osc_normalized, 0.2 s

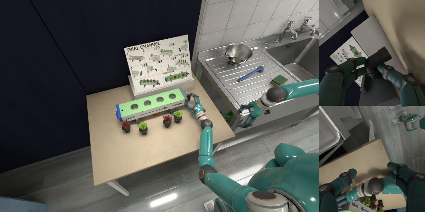R 411 -28 143, 12 30 -95, -92 39 0, 64, tips 0 -41 146, 12 40 147, -12 40 147. L 701 149 75, 100 6 2, -2 60 -80, 20, tips 0 19 144, 12 -19 146, -12 -17 145. Base. Camera 99 537 933, 56 -16 -81, -31 -95 -2

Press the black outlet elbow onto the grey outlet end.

[0.000, 0.000, 0.000, 0.000, 0.000, 0.000, -0.01, 0.000, 0.000, 0.000, 0.000, 0.000, 0.000, 0.000, 0.000, 0.000, 0.000, 0.042, 0.002, -0.010, -0.013, 0.000, 0.92, 0.000, 0.000, 0.000, 0.000, 0.000, 0.000, 0.000, 0.000, 0.000, 0.000, 0.000, 0.000]
